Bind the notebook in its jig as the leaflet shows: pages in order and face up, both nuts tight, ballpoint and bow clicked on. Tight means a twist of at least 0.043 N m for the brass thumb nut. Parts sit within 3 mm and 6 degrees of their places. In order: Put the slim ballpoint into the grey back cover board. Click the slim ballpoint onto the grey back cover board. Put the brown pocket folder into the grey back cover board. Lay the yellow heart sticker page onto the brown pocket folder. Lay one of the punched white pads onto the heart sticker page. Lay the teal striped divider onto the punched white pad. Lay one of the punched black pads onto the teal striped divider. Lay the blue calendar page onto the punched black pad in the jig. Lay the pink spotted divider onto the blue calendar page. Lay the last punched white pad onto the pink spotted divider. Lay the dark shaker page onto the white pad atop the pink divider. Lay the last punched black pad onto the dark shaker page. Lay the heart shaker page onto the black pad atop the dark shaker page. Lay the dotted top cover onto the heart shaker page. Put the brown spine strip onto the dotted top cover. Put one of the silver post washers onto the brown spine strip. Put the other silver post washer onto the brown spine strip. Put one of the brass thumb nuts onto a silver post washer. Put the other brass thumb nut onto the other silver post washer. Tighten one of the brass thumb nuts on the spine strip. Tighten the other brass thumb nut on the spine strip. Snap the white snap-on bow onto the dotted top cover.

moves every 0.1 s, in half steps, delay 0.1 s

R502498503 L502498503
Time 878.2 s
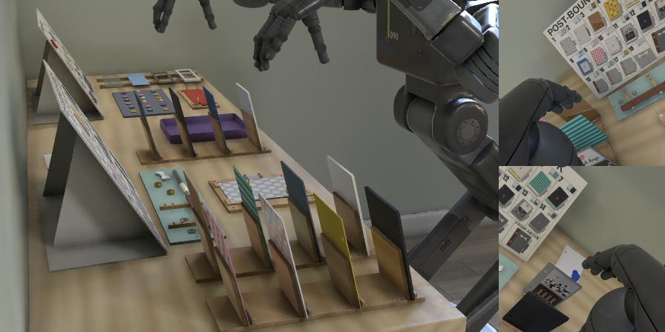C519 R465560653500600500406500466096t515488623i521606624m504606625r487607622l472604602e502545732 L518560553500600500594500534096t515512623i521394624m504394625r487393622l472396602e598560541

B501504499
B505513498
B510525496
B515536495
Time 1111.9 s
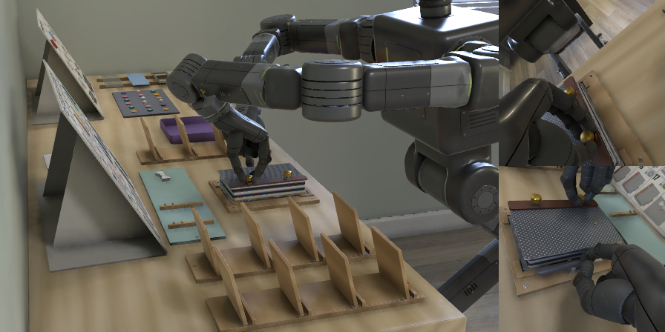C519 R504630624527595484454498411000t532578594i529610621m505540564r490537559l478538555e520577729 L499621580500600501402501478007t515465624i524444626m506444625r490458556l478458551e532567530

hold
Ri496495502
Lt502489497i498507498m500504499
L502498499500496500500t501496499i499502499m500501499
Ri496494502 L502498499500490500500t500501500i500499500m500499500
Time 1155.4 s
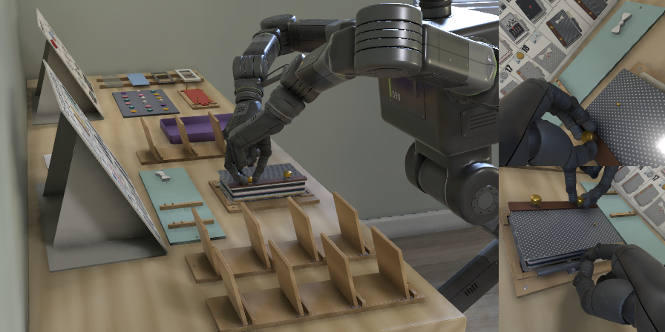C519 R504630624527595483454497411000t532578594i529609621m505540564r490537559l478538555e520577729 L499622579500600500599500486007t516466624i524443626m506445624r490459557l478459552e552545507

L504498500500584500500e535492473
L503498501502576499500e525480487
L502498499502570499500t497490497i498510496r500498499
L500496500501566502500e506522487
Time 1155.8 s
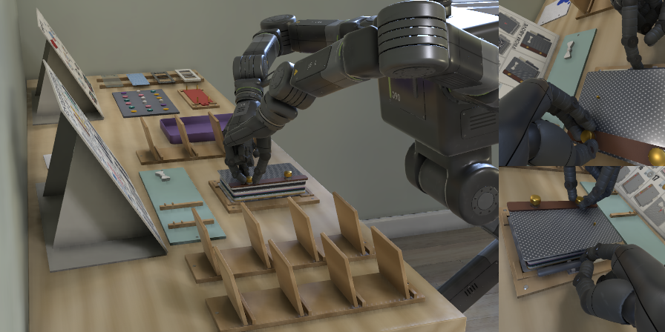C519 R505630624527595483454497411000t532578594i529609621m505540564r490537559l478538555e520577729 L499622579501600500578499438007t518466623i524443626m506445624r490458556l478458551e558542504

L500496500501556502500e503558475
Ri497493503 L502496499501536502500t496490497m500501500
Lt496493498i499508498m501499501
L503496501500504500500i498509497
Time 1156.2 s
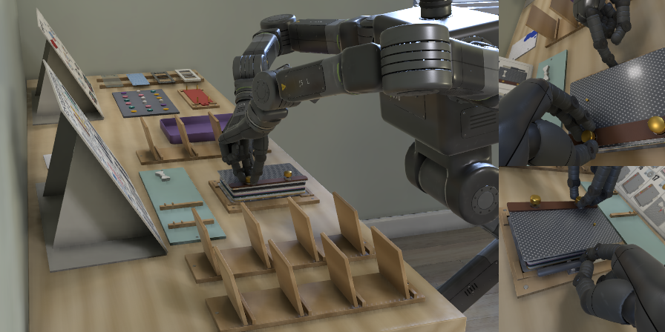C519 R504630624527595483454497411000t532578594i529609622m505540564r490537559l478538555e520577729 L499622579499600500559501420007t517466624i524442626m506445625r490457556l478458551e558550500

Lt496491497m500501499
Ri497494502 Lt498490497i498510496m500503499
L502498499t498489496
Li498510496m500503499
Lt499493498i498506498m500502499
L502498499500496500500t500498500i499501500m500500499
L503498498500488500500t500501500i500499500m500499500
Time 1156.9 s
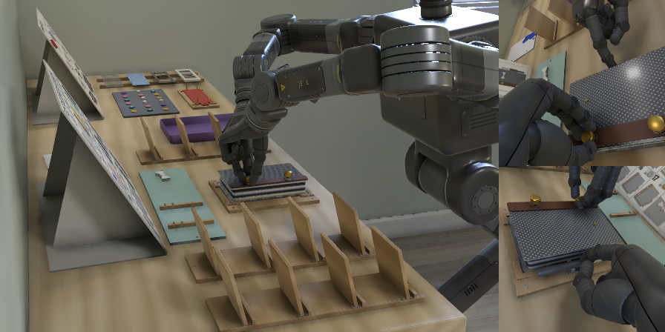C519 R505630624527595483454497411000t532578594i529609622m505540564r490537559l478538555e520577729 L499622579500600500559500420008t515466624i524443626m506445625r490457556l478458551e558550500

Ri497494501 L504498500500472500500t500501500i500499500m500498500
L504498500500454500500t500502500i500499499m500498500e499474510
Re496498498 L503500501499440498500t500503500i500499499m500497500e495504503
L503500501499430498500t500504500i500493499m500493500r500501502l500501501e486544497
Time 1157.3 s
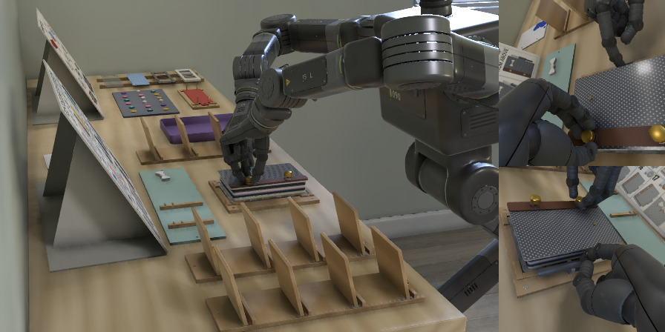C519 R505630624527595483454497411000t532578594i529610621m505540564r490537559l478538555e520577729 L499622579500600500576500434012t516468624i524440626m506442625r490457556l478458551e558547501

Ri496493503 L500498500500422500500m500492500r500503503l500500503e478556500
L500496500499408503500t500501500i499496500r500501505l501502505
L500496500499394503500i499500500r500501503l500501503
Ri497494502 L501498502498386501500m500501500r500500502l501502503
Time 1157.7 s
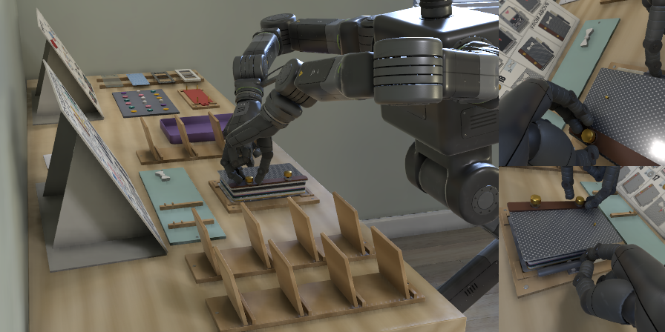C519 R505630623527595483454498411000t533578594i528609622m505540564r490537559l478538555e520576729 L499622579500600500599500484023t515471624i524434625m506434625r490459560l478460555e551555505

L501498502500392500500r500502504l501501503e432496579
Ri497494502 L501498502500408500500e442490577
L502498499497430499500e458484565
L502498499497460499500r500500502l500500501
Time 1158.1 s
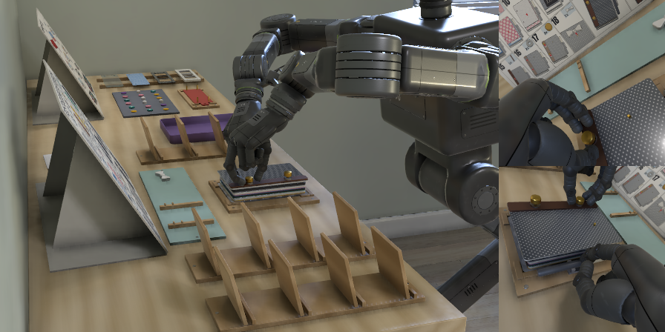C519 R505630624527595483454497411000t532578594i529610621m505540564r490537559l478538555e520577729 L499622579499600501587500549021t515471624i523435625m506435625r490461564l479461558e541554518

Lr500499501l500500501
Ri497494502 Lr500499501
hold
hold
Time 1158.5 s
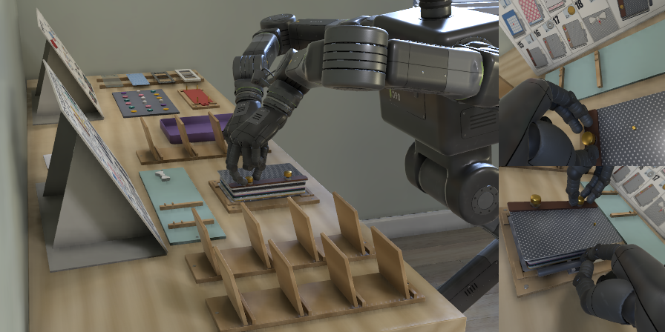C519 R505630624527595483454497411000t532578594i529610621m505540564r490537559l478538555e520576729 L499622579500600500581500559021t515471624i523435625m506435625r490460566l479461559e539553520

hold
L503498501
hold
L503498501
Ri497495502
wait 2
Lt500497500i500503500m500503500
Lt500496500i500504500m500504500
Li500504500m500504500
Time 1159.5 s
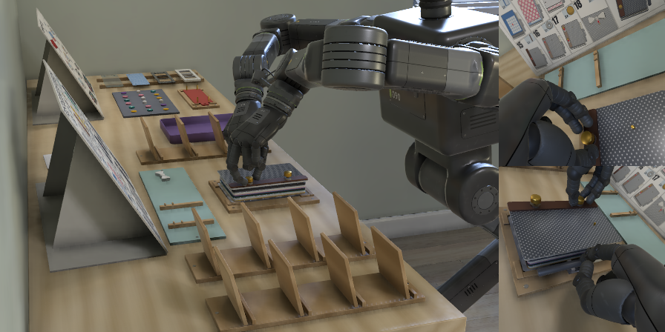C519 R505630624527595483454497411000t532578594i529610622m505540564r490537559l478538555e520577729 L499622580500600500581500559017t516469624i523437625m506437625r490460566l479461559e539553521

Lt499497500i500504500m500504500
Lt499501500i500504500m500504500
Li500504500m500504500
Ri496494501 Li500504500m500504500
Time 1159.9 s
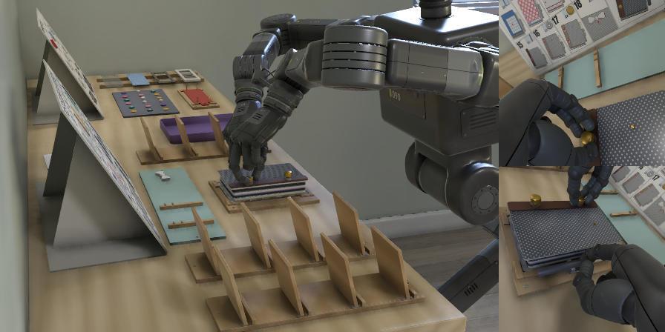C519 R505630624527595483454497411000t532578594i529610622m505540564r490537559l478538555e520576729 L499622580500600500581500559012t515469624i524442625m506442625r490460566l479461559e539553521

Lt500501500i500505500m500499500
Lt501494499i500503499m500502499
Ri496493502 Lt502484496i498506497m500507497r500500498l500499498
Lt502483494i498507496m500508496r500500497l501500497
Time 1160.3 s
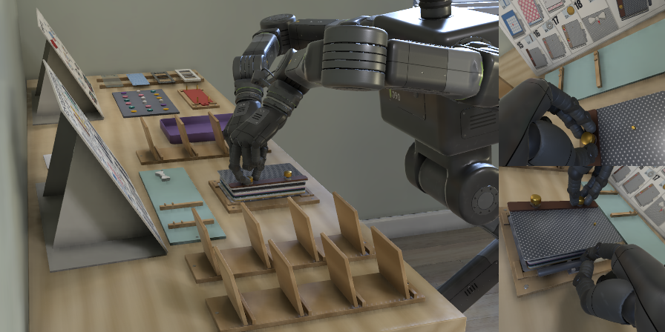C519 R505630624527595483454498411000t532578594i529610621m505540564r490537559l478538555e520577729 L499622580500600500581500559009t515467624i524444625m506443625r490460565l479461559e539553521

Lt501486495m500506497r500500497l501500497
L502498499500506500500t501485495i498508497m499507497r500500497l501500498
L502498499500528500500r500500497l500500498
Ri497492503 L502498499500550500500r500500497l500500498e527494461
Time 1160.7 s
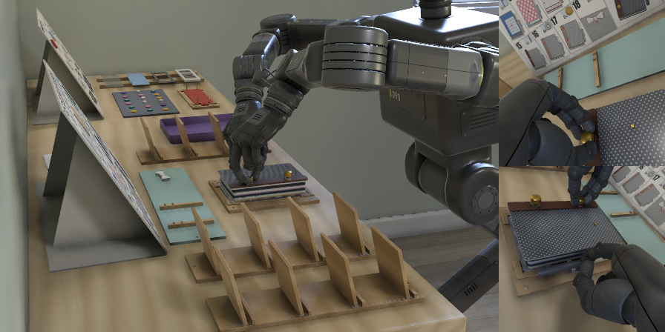C519 R505630624527595483454498411000t532578594i529610621m505540564r490537559l478538555e520577729 L499622580500600500585500553007t515466624i523443625m506444625r490460561l479461555e540553519

L502498499500566500500m500506497r500500497l500500498
L502498499502574499500
Ri497493503 L502498499502576499500t499485495r500499498l500499498e549504440
L502498499501576502500i499510496
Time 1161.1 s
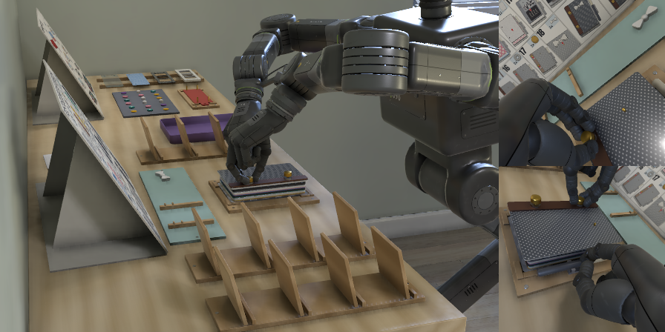C519 R505630624527595483454497411000t532578594i529609621m505540564r490537559l478538555e520576729 L499622579501600500600499509007t518466624i523443625m506446624r490460558l479460553e548553509

Ri497494503 L504498500501574502500t496484494r500499498l500499498
L503498501501564502500r499499499
Ri497495502 L503498501500538500500t494482493i498512495m500505497l500499499
L503498501500516500500t493486495i498510496m500503498r499499499
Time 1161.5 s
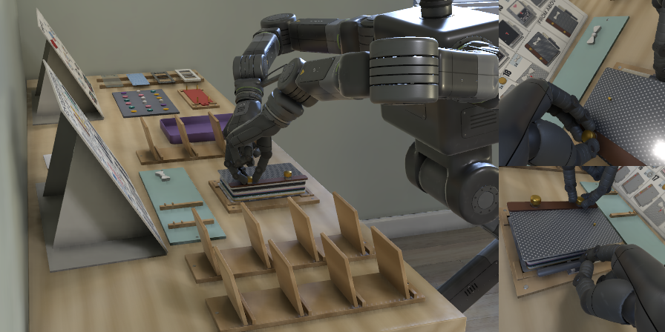C519 R505630624527595483454497411000t532578594i528609622m505540564r490537559l478538555e520576729 L499622579500600500595500469005t519465623i524443625m506447623r490459557l478459551e555554502

Lt494485494i497511496m500503498r500498499
Lt495482493i497512495m500504498
Lt495480491i497514494m500506497
Ri497496501 L501498502500498500500t497488496i498509497m500504498
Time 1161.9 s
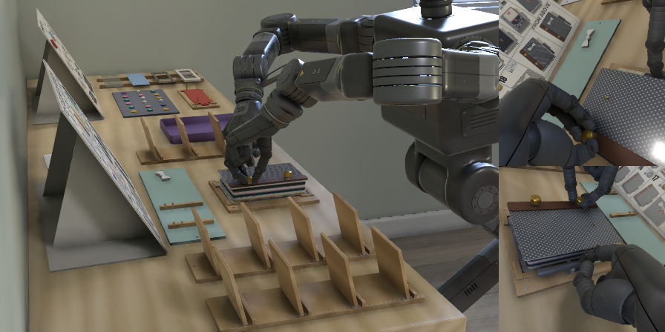C519 R505630624527595483454497411000t532578594i529609622m505540564r490537559l478538555e520576729 L499622579500600500595500468005t518465623i524442625m505446623r490457556l478458551e555554501

L501498502500494500500t499498500i499501500m500501500r500501500
L501498502500486500500t500501500i500499500m500499500e490494511
L503498501500470500500t500501500i500498500m500498500
Ri497495501 L503498501500454500500t499502500i500498500m500497500
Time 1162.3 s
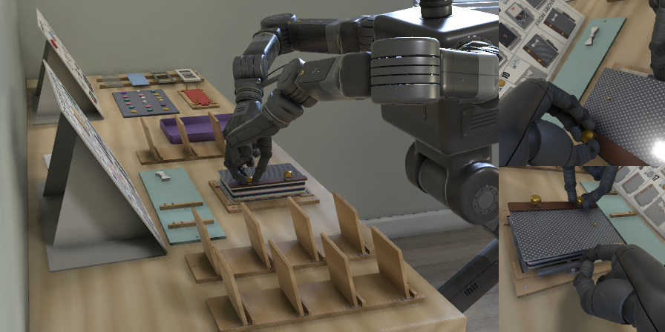C519 R505630624527595483454497411000t532578594i529609622m505540564r490537559l478538555e520577729 L499622579500600500597500477009t518467624i524440626m505445624r490458556l478459551e554554503

L503498501500438500500t499502500i500498500m500497500e462494541
Ri497495501 L501498502500428500500t500504500i500497500m500496500
L501498502500422500500t500502500
L500498500500422500500e451496564
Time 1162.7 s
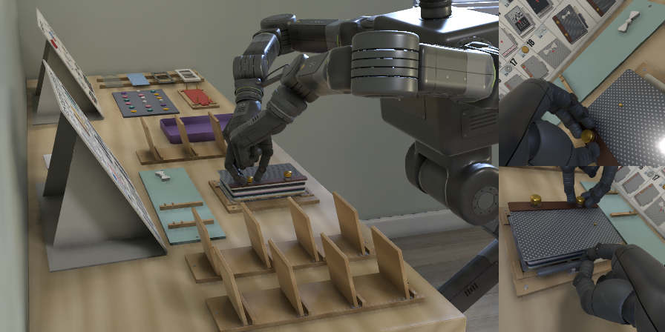C519 R505630624527595483454498411000t532578594i529610621m505540564r490537559l478538555e520577729 L499622580500600501598500522016t518470624i524437626m505441624r490458556l478459551e546553511

L502498499498424501500t499500500i500498500m500497501r500501502l500501501
Ri497494502 L502496499497438499500m501497501r500500503l500500503
L503498501497464499500t498500500m501497501r500501503l500501503
Lt498501501m501497501r500501506l501502506
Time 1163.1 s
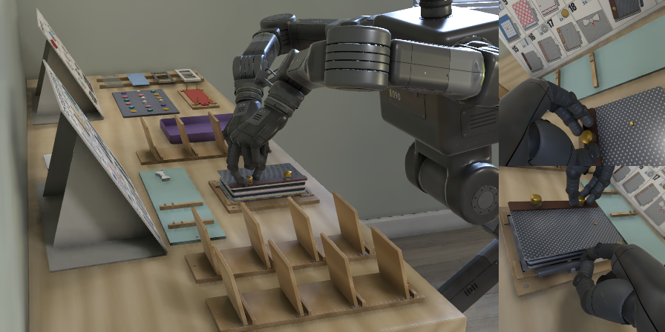C519 R505630624527595483454498411000t532578594i529610621m505540564r490537559l478538555e520576729 L499622580500600500581500559019t517470624i524435626m506437625r490459559l478459553e539553520

hold
Ri497493503 Lr500500504l501501504
Lt499497500i500502500m500502500r500500503l500500502
Lt500493500i500506500m500505500
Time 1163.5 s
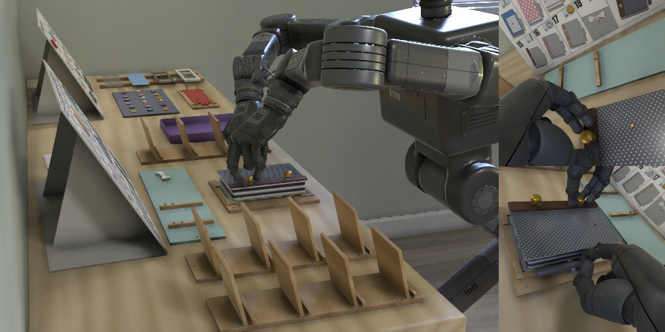C519 R505630624527595483454498411000t532578594i529610621m505540564r490537559l478538555e520576729 L499622580500600500581500559020t515471625i524436626m506436625r490460565l479461559e539553521

Ri497494502 Lm500505500
Lt500494500i500506500m500505500
Lt500499500i500506500m500506500
Lt500499499i500501500m500503500
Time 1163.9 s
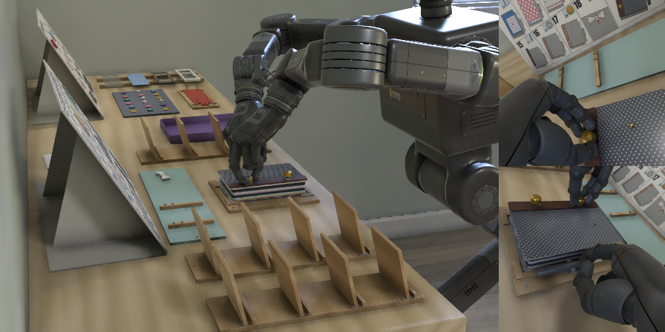C519 R505630624527595483454498411000t532578594i529610621m505540564r490537559l478538555e520576729 L499622580500600500581500559010t515467625i524442626m506442626r490460566l478461559e539553521

Lt501489496i499504498m500504498
Lt502478492i498508496m499507495r500500497l501499498
Lt503471488i497513495m499511494
L502498499501518502500r500500497l501500497
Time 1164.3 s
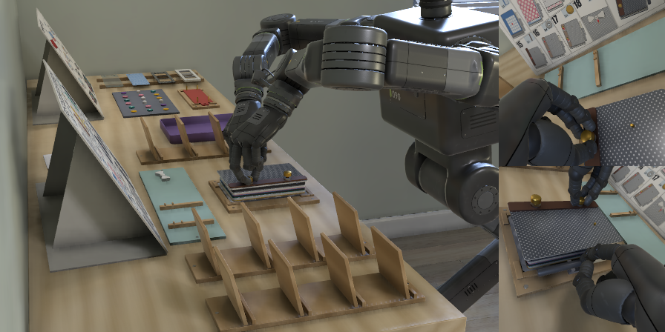C519 R505630624527595483454497411000t532578594i529610621m505540564r490537559l478538555e520576729 L499622580500600500581500559006t515464624i524443625m506443625r490460564l479460558e539553521

L501498497501542502500t503474489r500500497l500500498
Ri497494502 L501498497500556500500r500500497l500500498
L501498497500556500500i497513495r500500497l500500498e533498455
L502498499500554500500
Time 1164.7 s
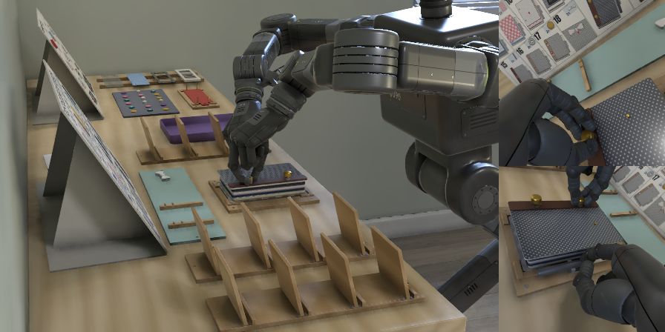C519 R505630624527595483454498411000t532578594i529610621m505540564r490537559l478538555e520576729 L499622580500600500595500531006t517464624i524442626m506445624r490460560l479460555e544553514

L502498499500556500500t500474489m500508496r500499497l500499498
L500498500500560500500e539498456
L500498500502562499500t497474489i497514494m500507496l500499498
Ri497495502 L503498501502546499500i498513494r499499498l500499498
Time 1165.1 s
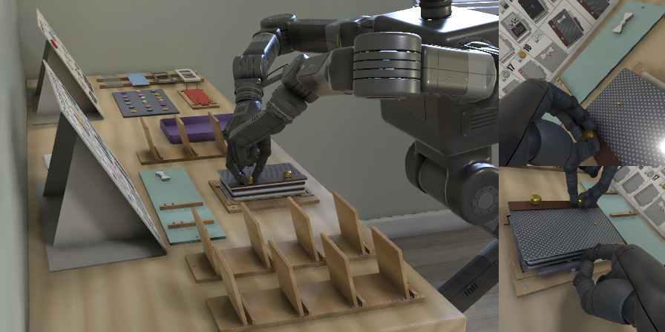C519 R505630624527595483454498411000t532578594i529609621m505540564r490537559l478538555e520577729 L499622579500600500600500493005t520464624i523442626m506446624r490459558l479459553e551553506

Lt494475489i498515494m500505497
L501498502500506500500
Lt492476489r500498499
hold
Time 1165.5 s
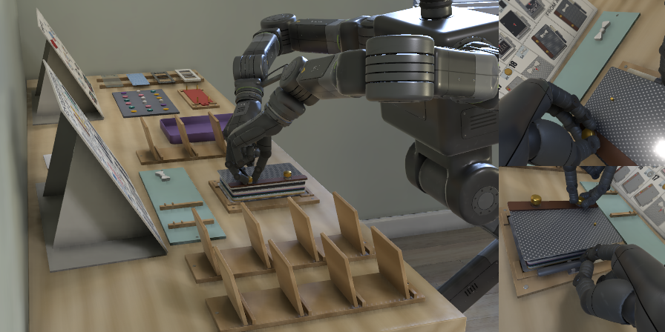C519 R505630624527595483454498411000t532578594i528609622m505540564r490537559l478538555e520577729 L499622579500600500599500483003t521462624i525442625m505446624r490458556l478458551e553554504

Lt496479491i496512495r500499500
Lt496490497i498506498m500502499
Lt500501500i501500500m500499500r500501500
Li501499500
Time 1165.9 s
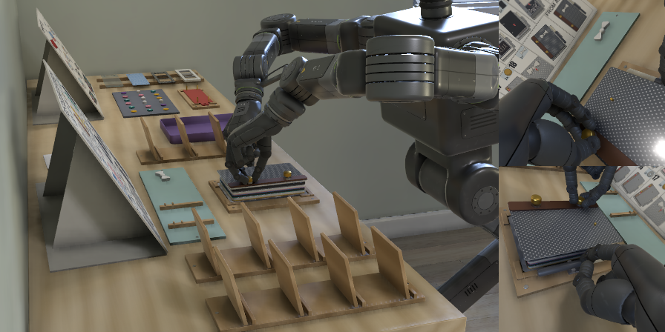C519 R505630624527595483454498411000t533578594i528609622m505540564r490537559l478538555e520577729 L499622579500600500599500483005t521464624i525441626m505446624r490457556l478458551e553554504

Ri498496501 Lt499501500i500498500m500498500
Lt499501500m500497500
Lt499503499i500496499m500495500
Lt496508500i499494500m501490501r500500503l500501504
Lt494507500i499495500m501489501r500501504l500501503
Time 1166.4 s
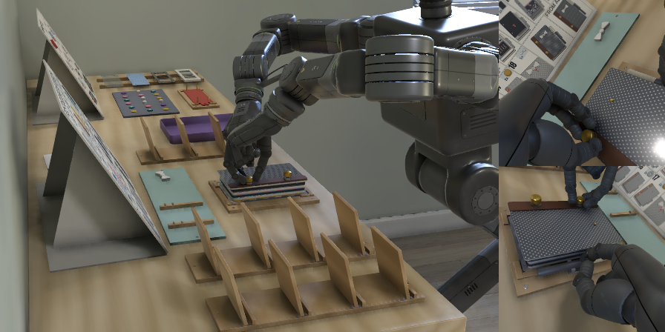C519 R505630624527595483454498411000t532578594i529610621m505540564r490537559l478538555e520577729 L499622580500600500599500483012t521467624i526438625m505441624r490458556l478459551e553554504

Lt495504500m501493501r500502507l501502506
Li499499500m501499500r500500504l501501504
Li499500500r500500504l500500503
Ri497495502 Lm500501500r500500502l500500502
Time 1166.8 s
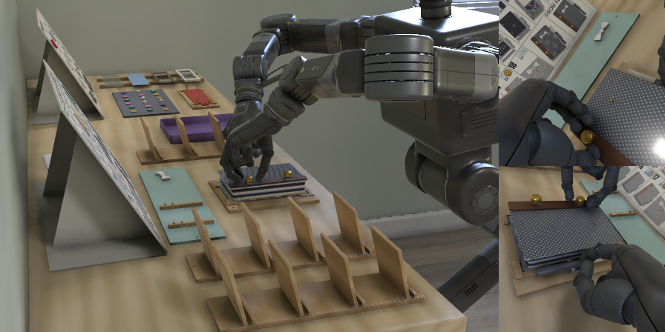C519 R505630624527595484454498411000t532578594i529610621m505540564r490537559l478538555e520577729 L499622580500600500599500483024t516472624i524434625m506433625r490459563l479461557e553554504

L506484501500496500500r500501503
L510464501500490500500t499500500
L523462507500468500500
L540478510500444500500e471474540
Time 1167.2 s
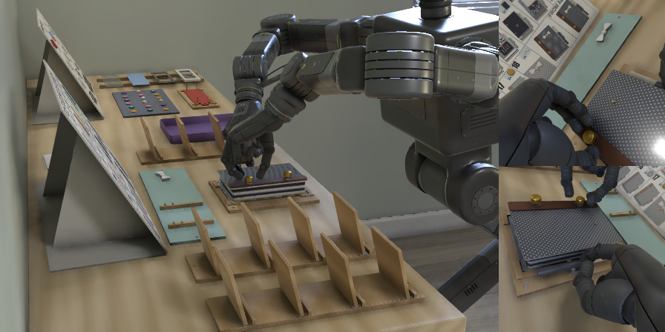C519 R505630624527595483454498411000t532578594i529610621m505540564r490537559l478538555e520576729 L500618580500600500599500488023t515472624i524434625m506434625r490460566l478461559e553551505

L553494516500426500500e453474561
L556498517498420501500
L554500518498420501500
L555502515500420500500e447494581
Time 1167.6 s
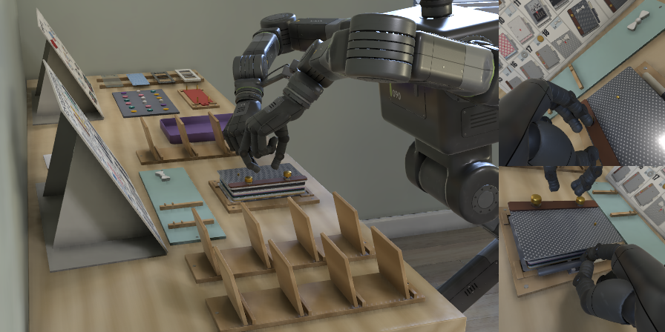C519 R505630624527595484454498411000t532578594i529610621m505540564r490537559l478538555e520576729 L510616583500600500594500535023t515472624i524434625m506434625r490460566l478461559e543547518

L545500511500432500500e461488572
L536498508499448498500e476472563
L522498505499470498500e489474543
hold
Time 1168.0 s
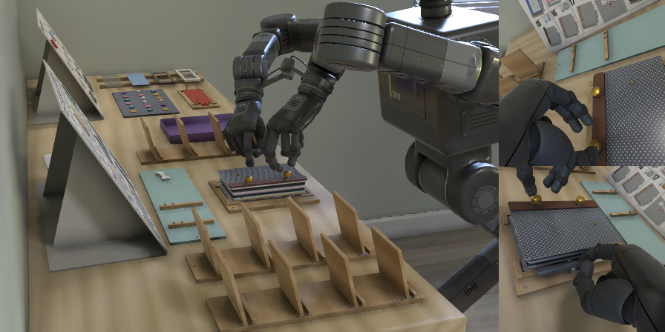C519 R505630624527595483454497411000t532578594i529610621m505540564r490537559l478538555e520577729 L517617585500600500571500570023t515472624i524434625m506434625r490460566l478461559e538544529

L504498500500496500500
hold
L502500499
L502502499
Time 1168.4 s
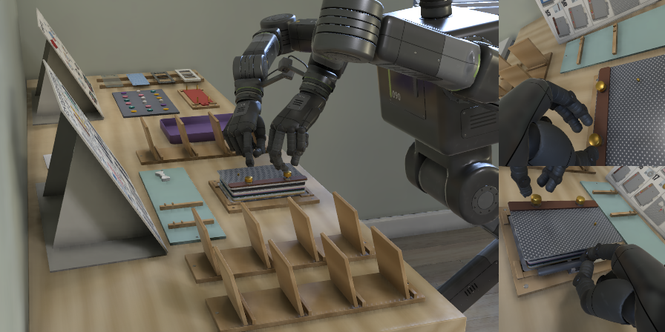C519 R505630624527595483454498411000t532578594i529610621m505540564r490537559l478538555e520576729 L518617585500600500569500572023t515472624i524434625m506434625r490460566l478461559e538543530

L502510499
L502518499
L502522499
L502520499
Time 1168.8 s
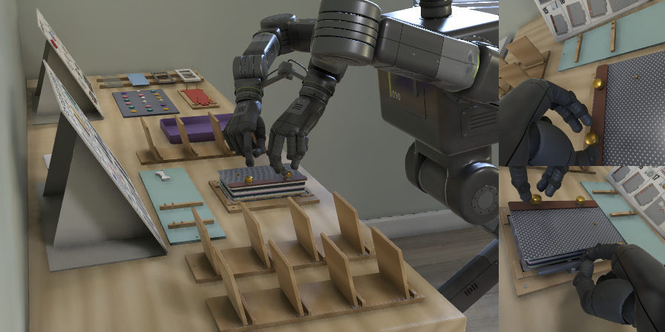C519 R505630624527595483454498411000t532578594i529610621m505540564r490537559l478538555e520576729 L518620585500600500569500572023t515472624i524434625m506434625r490460566l478461559e537545530

Ri497495502
L502504499
hold
hold
Li500501500
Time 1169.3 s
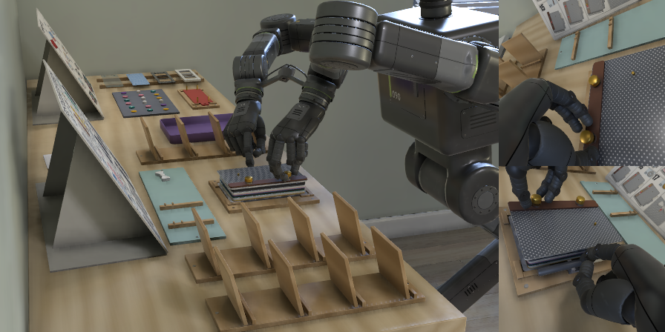C519 R505630624527595483454498411000t532578594i529610621m505540564r490537559l478538555e520576729 L518622585500600500569500572023t515472624i524434625m506434625r490460566l478461559e536546531

Ri497494502 Lt500496500i500505500m500504500
hold
Lt500496500i500505500m500504500
Lt500497500i500505500m500504500
Lt500497500i500505500m500504500
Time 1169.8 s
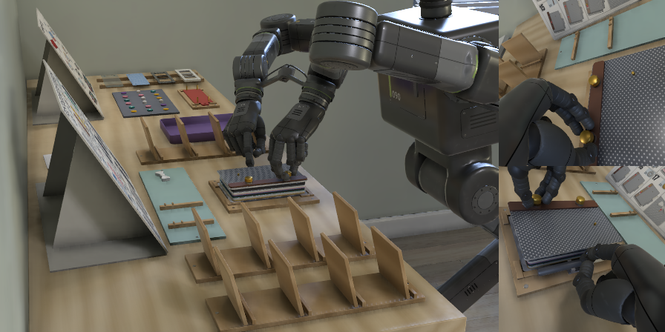C519 R505630624527595483454498411000t532578594i529610621m505540564r490537559l478538555e520576729 L518622585500600500569500572013t515468624i524441625m506439625r490460566l478461559e536546530

Lt500496500i500505500m500505500
Lt500501500i500501500m500505500
Lt500499500i499502500m500501500
Lt501493498i499504498m500502498r500500499
Lt501488497i499506498m500503498r500500497l501500497
L503498498500516500500
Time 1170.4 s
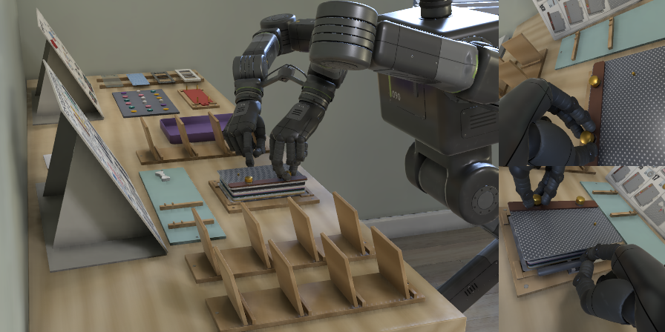C519 R505630624527595483454498411000t532578594i529610621m505540564r490537559l478538555e520576729 L518621585500600500569500572009t515467624i524443626m506442625r490460565l478461559e536546530

L502498499500540500500i499506498m500504498r500500497
L502498499500572500500r500500497l501500498e532488446
L502498499500596500500t501489497i498507498m499505498l500500498
L503498498500610500500r500500497l500500498e569498404
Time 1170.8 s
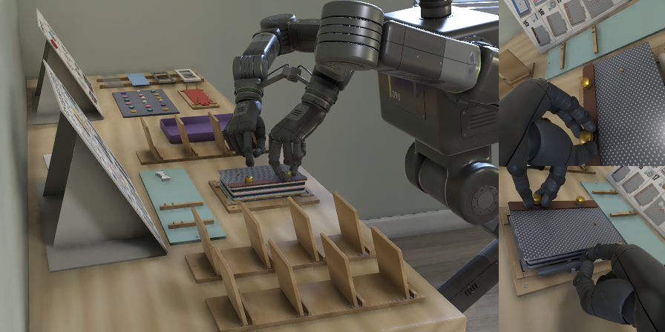C519 R505630624527595483454498411000t532578594i529610621m505540564r490537559l478538555e520576729 L518622585500600500589500546008t515466624i524444626m507442625r490460561l479461555e542545521

L503498498500616500500t501487496m500505498l500500498
L503498498501614502500t501486495i499508497m500506497r500499497l500499498e583508404
L503498498503608501500l500499498
L502498499502596499500e561480454
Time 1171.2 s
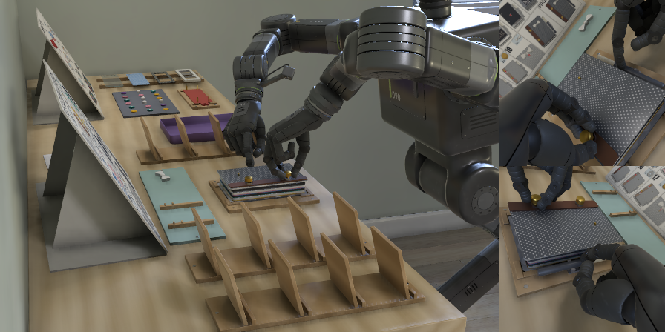C519 R505630624527595483454498411000t532578594i529610621m505540564r490537559l478538555e520576729 L518622585500600499596500472007t516465624i524444626m506442625r490460558l479460553e556546504

L502498499502580499500r499499499l500499499e540470481
Ri498495502 L502498499503566501500
L502498499503560501500
L500498500500558500500t500488496r500499499l500499499
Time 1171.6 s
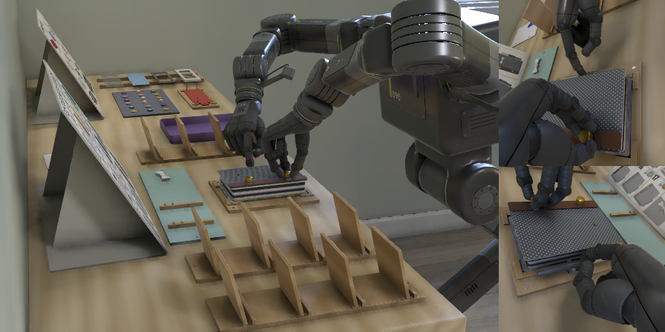C519 R505630624527595483454498411000t532578594i529610621m505540564r490537559l478538555e520577729 L518622585500600500569500427007t516465624i525444626m506442625r490459557l478459552e562540501

L500498500500556500500e498524489
L500498500500556500500
L501498497501558502500
L502498499501564502500
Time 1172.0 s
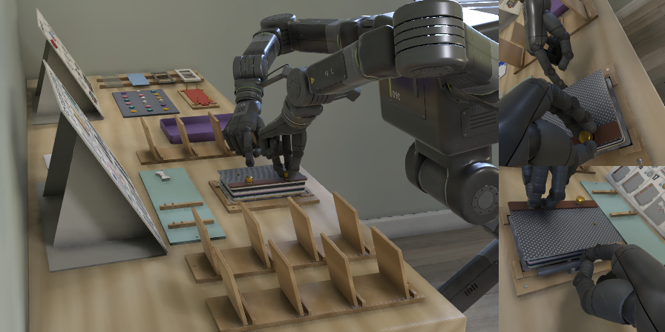C519 R505630624527595483454498411000t532578594i529610622m505540564r490537559l478538555e520576729 L518622585500600500537499407007t515465624i525445625m506442625r490458556l478458551e561547499

L500498500500578500500
L500498500500592500500e457562518
L500498500500606500500
L500498500500612500500e432532557
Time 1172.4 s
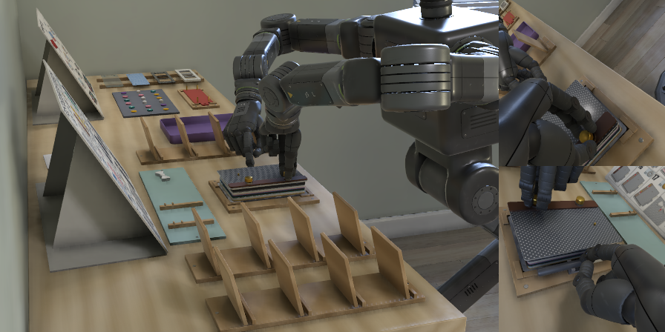C519 R504630624527595483454498411000t532578594i529610622m505540564r490537559l478538555e520576729 L518622585500600500484500401007t515465624i525445625m506442625r490458556l478458551e554560502

L501498502500618500500
Ri497495501 L503498501500618500500e430512580
L503498501498618501500
L503498501498616501500e442500584
